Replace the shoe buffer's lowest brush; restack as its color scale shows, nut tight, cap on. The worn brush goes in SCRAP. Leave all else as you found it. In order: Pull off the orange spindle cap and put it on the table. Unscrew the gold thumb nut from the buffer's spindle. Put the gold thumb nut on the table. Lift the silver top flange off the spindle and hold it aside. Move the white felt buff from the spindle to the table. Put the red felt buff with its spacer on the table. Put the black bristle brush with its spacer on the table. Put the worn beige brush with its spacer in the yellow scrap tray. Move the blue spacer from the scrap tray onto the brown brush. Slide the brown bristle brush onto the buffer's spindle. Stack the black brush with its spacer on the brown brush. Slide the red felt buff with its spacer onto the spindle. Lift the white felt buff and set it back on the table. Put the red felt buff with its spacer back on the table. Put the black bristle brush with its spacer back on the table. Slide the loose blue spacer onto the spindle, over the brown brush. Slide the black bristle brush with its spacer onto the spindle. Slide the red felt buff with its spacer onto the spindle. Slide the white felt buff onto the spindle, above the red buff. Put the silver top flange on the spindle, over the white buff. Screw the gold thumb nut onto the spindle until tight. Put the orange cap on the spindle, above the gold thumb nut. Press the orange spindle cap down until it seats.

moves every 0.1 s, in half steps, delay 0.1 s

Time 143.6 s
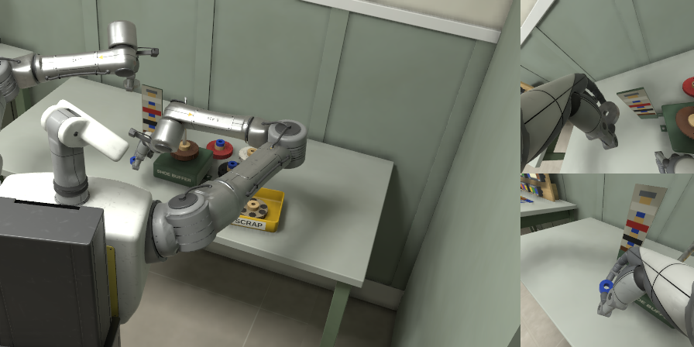C537 R439771607454589499498500600013t516529622i518570623m507548568r489545561e544713559 L431724637500600500514500401026t515480622i517423624m507451568r489453560e353697580

R561442504
R562442502
R560442503
R557438505
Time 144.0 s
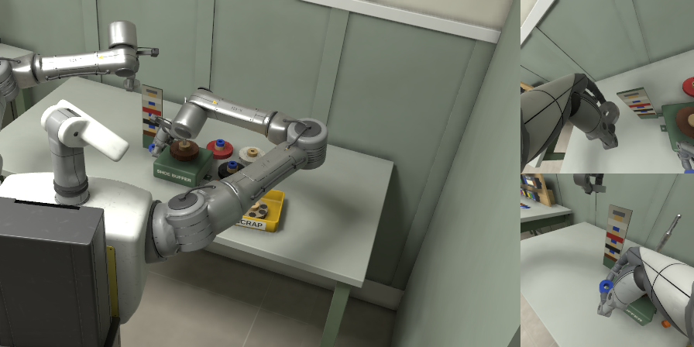C537 R453758608454589499498500600013t516529622i518570623m507548568r488546560e555704549 L431724637500600500514500401026t515480622i517423624m507451568r489453560e353697580

R553436505e529466459
R545432509
R538426512
R531422514
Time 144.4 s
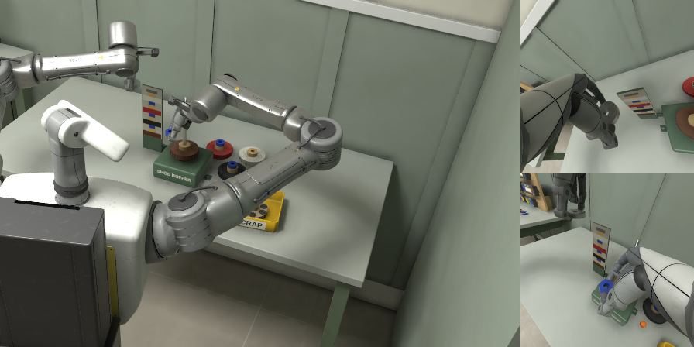C537 R465744610454589499498500600013t516529622i518570623m507548568r488546560e562697539 L431724637500600500514500401026t515480622i517423624m507451568r489453560e353698580

R525420516
R520424525
R517430534
R511452553
